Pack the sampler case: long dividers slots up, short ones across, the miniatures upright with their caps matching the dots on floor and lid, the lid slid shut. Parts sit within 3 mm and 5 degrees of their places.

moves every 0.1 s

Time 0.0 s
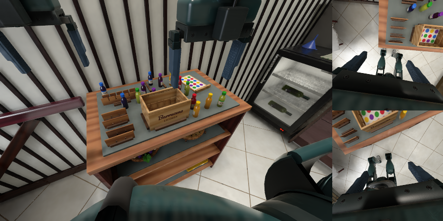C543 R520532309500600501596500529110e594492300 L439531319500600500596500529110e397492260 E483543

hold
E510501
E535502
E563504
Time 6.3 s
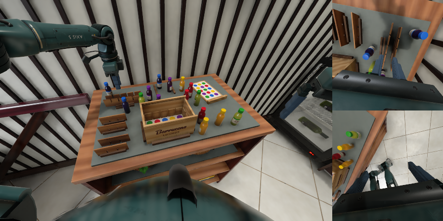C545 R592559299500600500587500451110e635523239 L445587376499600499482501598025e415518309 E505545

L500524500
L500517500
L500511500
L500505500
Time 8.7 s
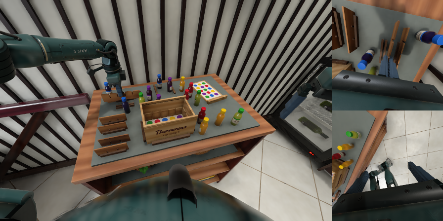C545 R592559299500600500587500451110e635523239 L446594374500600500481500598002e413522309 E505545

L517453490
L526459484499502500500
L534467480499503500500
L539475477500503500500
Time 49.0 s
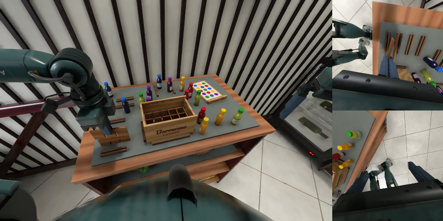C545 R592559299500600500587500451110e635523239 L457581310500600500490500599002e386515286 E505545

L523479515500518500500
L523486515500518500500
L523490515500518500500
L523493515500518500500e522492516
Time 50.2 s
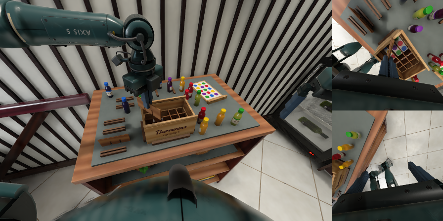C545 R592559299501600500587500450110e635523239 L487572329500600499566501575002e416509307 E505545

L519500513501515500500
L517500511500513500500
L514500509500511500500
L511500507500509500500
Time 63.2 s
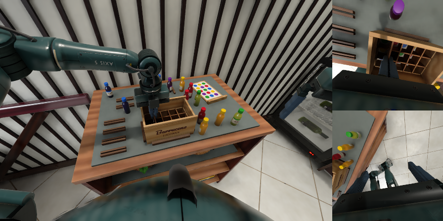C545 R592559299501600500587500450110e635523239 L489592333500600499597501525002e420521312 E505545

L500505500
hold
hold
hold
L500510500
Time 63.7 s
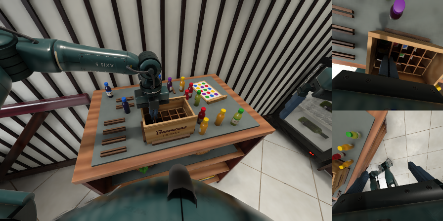C545 R592559299501600500587500450110e635523239 L489593333500600499597501525002e420522312 E505545

L500520500501500500500
L500524499
L500520499
L500513500
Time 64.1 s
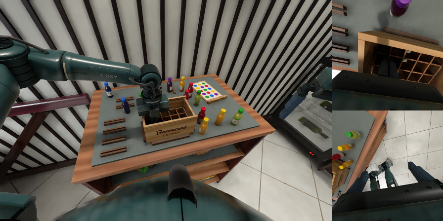C545 R592559299501600500587500450110e635523239 L489603333500600500597500525002e420527313 E505545

L500506500500500500510
L500502500
hold
hold
hold
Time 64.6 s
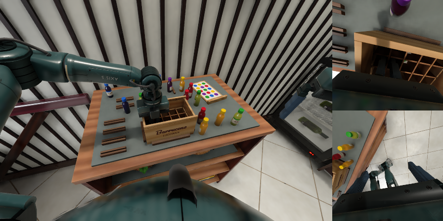C545 R592559299501600500587500450110e635523239 L489604333500600500597501525012e420527313 E505545

hold
hold
hold
L500490500
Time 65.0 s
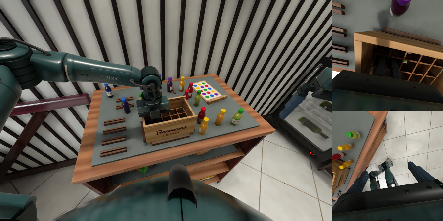C545 R592559299501600500587500450110e635523239 L489604333500600500597501525012e420527313 E505545

L500478500
L500465500e496480495
L498457501
L492457506500501500500
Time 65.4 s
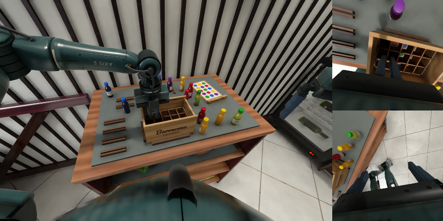C545 R592559299501600500587500450110e635523239 L489589333500600500597500525012e419520311 E505545

L483465513500503500500
L473479522500506500500
L465491529500508500528
L461498532500508500500
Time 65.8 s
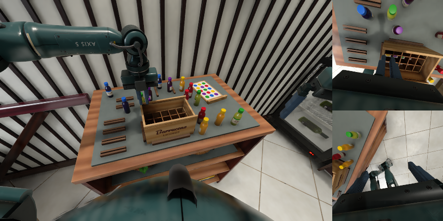C545 R592559299501600501587500450110e635523240 L480579340500600500598500518013e412518308 E505545

L460500531500508500500
L463501529500507500500e488503494
L467501526500507500500
L472502523500506501500
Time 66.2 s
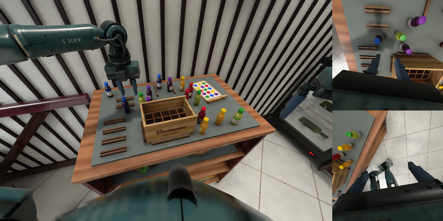C545 R592559299501600500587500450110e635523239 L464579354500600500600500507040e406520305 E505545

L475504520500505501500
L481507515500504500500
L487509511501503500500
L493509506
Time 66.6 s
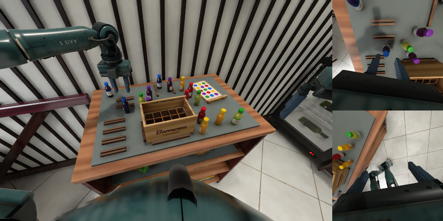C545 R592559299501600501587500450110e635523239 L454582362500600500600500499040e405522305 E505545

L498508502
L500505500500500500500
hold
hold
hold
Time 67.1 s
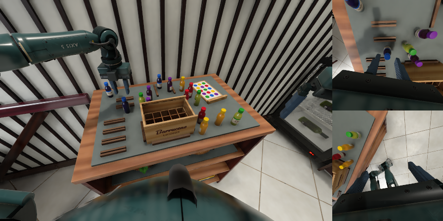C545 R592559299501600500587500450110e635523239 L453584362500600500600500499040e405523305 E505545

L501509499500500500489
L501518499
L500520499
L499517500
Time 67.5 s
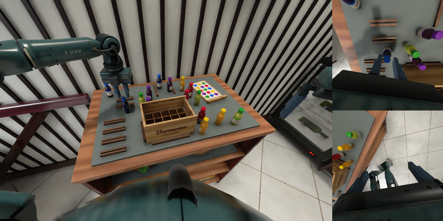C545 R592559299501600500587500450110e635523239 L453589362500600500600500499029e405526306 E505545

L500510500
L500503500
hold
L500500500500500500471
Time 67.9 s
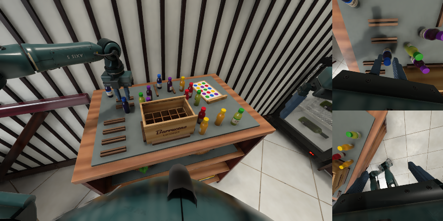C545 R592559299501600500587500450110e635523239 L453593362500600500600500499029e405527306 E505545

hold
hold
hold
L500498500
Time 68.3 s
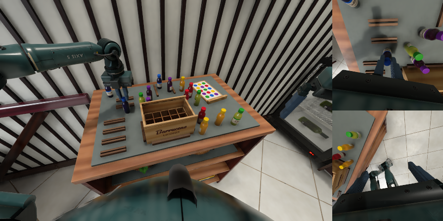C545 R592559299501600500587500450110e635523239 L453593362500600500600500499018e405527306 E505545

L500490500
L501478499
L503465496500501500500
L507457493500503500500e501479496
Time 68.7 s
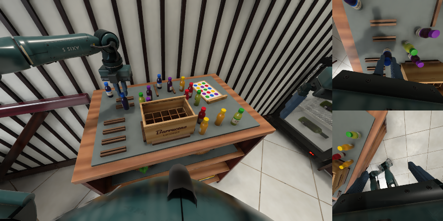C545 R592559299501600500587500450110e635523239 L454584361500600500600500499018e404524305 E505545

L513455486500506500500e502477496
L519459479500508500500e503481497
L525467473500510500500e504485498
L529476469499513500500e506486499
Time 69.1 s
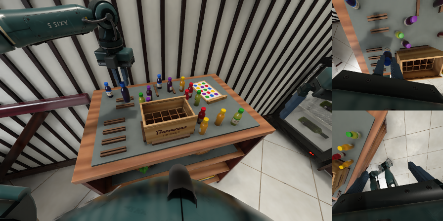C545 R592559299501600500587500450110e635523239 L461566353500600500599500487018e405515304 E505545

L532484466499514500500
L533490465500514500500
L532495466500513500500
L530499469499512500500
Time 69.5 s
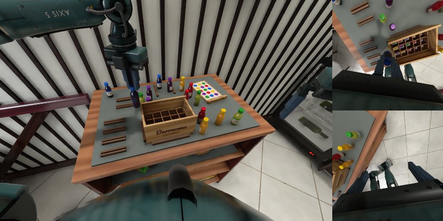C545 R592559299501600500587500450110e635523239 L475561338499600500594501467018e409511304 E505545

L526500473499511500500
L522500476500510499500
L518500480500508499500
L514501485499506500500e509495502
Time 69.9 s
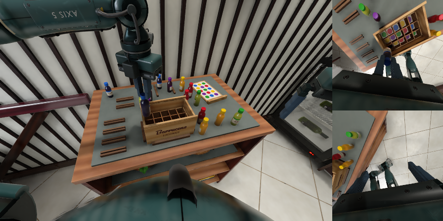C545 R592559299501600500587500450110e635523239 L484561328500600500589500454018e413510306 E505545

L510502491499504500500
L505503495500502500500
hold
L500501500
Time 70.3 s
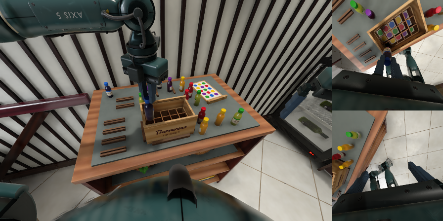C545 R592559299501600500587500450110e635523239 L488562325500600500586500450018e415509306 E505545

hold
hold
L500510499
L500520499500501499500
L500530500
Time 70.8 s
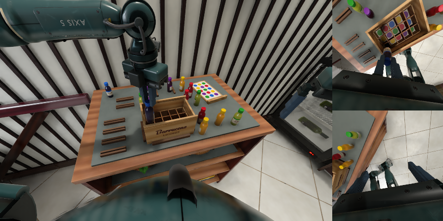C545 R592559299501600501587500450110e635523239 L488566324500600500586500449018e415511307 E505545

L500534500
L500531500
L500524500
L500525500e501508503
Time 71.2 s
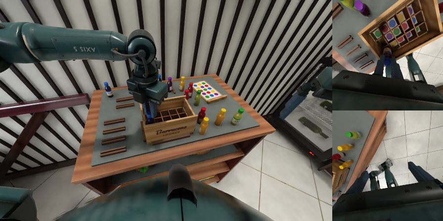C545 R592559299501600500587500450110e635523239 L488579324501600499586499449018e415518309 E505545

L500528501
L500525500
L500518500
L500510500
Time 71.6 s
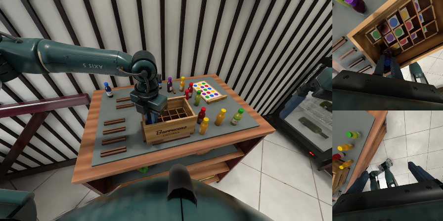C545 R592559299501600500587500450110e635523239 L488590324501600499586499449018e415522310 E505545

L500505500500500500510
L500502500500500500505
hold
hold
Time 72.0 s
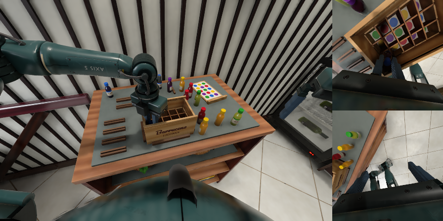C545 R592559299501600501587500450110e635523239 L488591324501600500586499449023e415522311 E505545

hold
hold
L500491500
L499481502
L498474513500497500500
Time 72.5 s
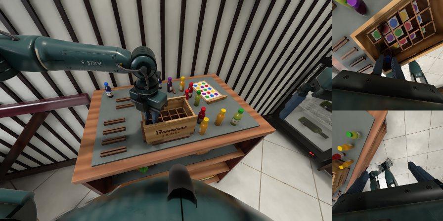C545 R592559299501600500587500450110e635523239 L488586325501600499586499449023e415521310 E505545

L496473527500493500500
L494482539500490500500
L493492546500488500517e509498503
L493498549500487500500e513500505
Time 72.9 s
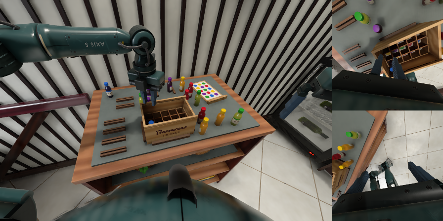C545 R592559299501600500587500450110e635523239 L485579343501600499593499464032e417518310 E505545

L492499550501487500500
L492500550501487501500
L492500549501487501500
L493501546500488500500
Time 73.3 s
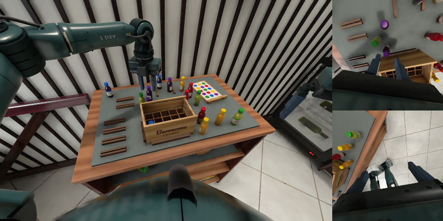C545 R592559299501600501587500450110e635523239 L482579364500600500598500482040e425521314 E505545

L494501542500489500500
L495503537501490500500
L496504531501492500500
L497507524501494501500
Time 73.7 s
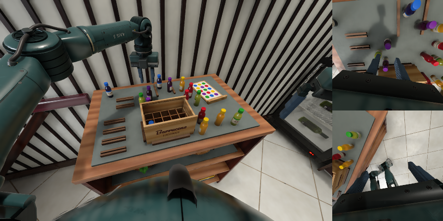C545 R592559299501600501587500450110e635523239 L480580380500600499600500496040e438524317 E505545

L498509517501496501500
L499510509
L499509503
hold
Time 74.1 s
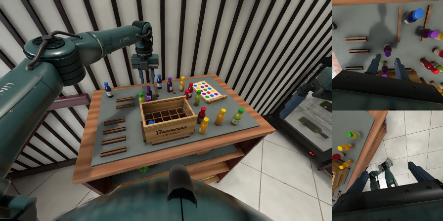C545 R592559299501600500587500450110e635523239 L479584383499600500600501499040e443528317 E505545

L500502500
hold
hold
L500509500500499500489
L499518500
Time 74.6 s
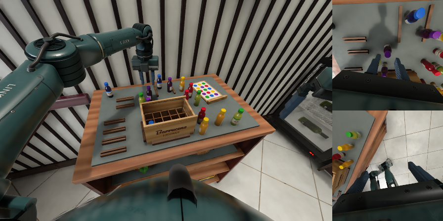C545 R592559299501600501587500450110e635523240 L479587383499600500600501499035e443528317 E505545

L499521500500499500500
L500518501
L500510500
L500503500
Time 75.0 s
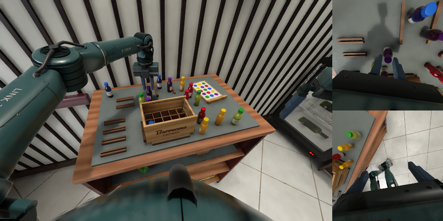C545 R592559299501600500587500450110e635523239 L479593383499600500600501500029e443532318 E505545

hold
L500500500500500500471
hold
hold
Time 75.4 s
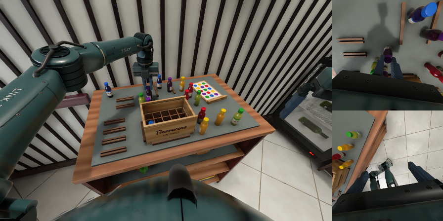C545 R592559299501600500587500450110e635523239 L479593383499600500600501500018e443532318 E505545

hold
L500498500
L500490500
L501479499
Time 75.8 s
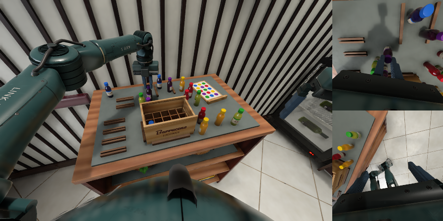C545 R592559299501600500587500450110e635523239 L479590383499600500600501500018e443531318 E505545

L504465497500501500500
L507456493500503500500
L514455487500506500500
L520459482499508500500
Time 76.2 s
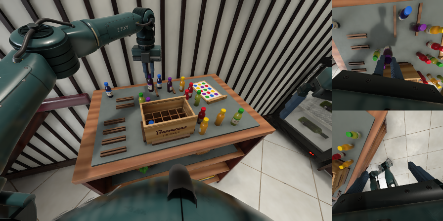C545 R592559299501600500587500450110e635523239 L484572379500600500600501494018e442523317 E505545

L527467476499511500500
L532475472500513500500e503482496
L535483469500514500500e505484496
L536490468500514500500
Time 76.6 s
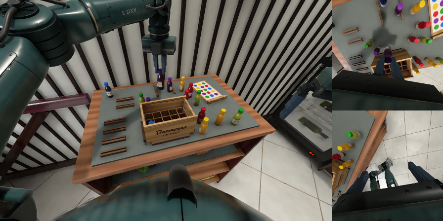C545 R592559299501600500587500450110e635523239 L498562367499600500597501474018e444515315 E505545

L535496470500514500500
L533498472499513500500
L529500475499511499500
L525500479500510499500
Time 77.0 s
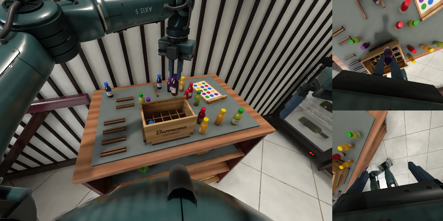C545 R592559299501600500587500450110e634523239 L511561355500600500590500457018e448513314 E505545

L519500483500508500500
L515500486500506500500
L510502491500504500500
L505503496
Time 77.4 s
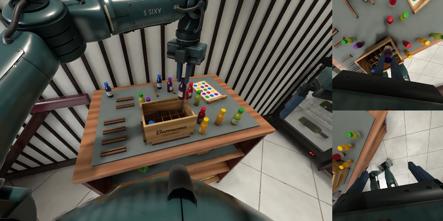C545 R592559299501600500587500450110e635523239 L517562350500600500586501450018e451512314 E505545

L502503499
hold
hold
hold
L500509499
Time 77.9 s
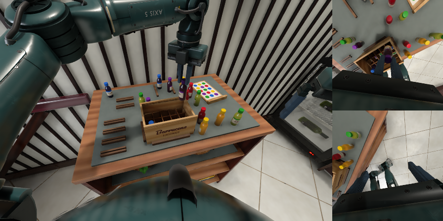C545 R592559299501600500587500450110e635523239 L517562349500600500586501450018e452513314 E505545

L500520499
L500530500
L500535500500499500500
L500531500
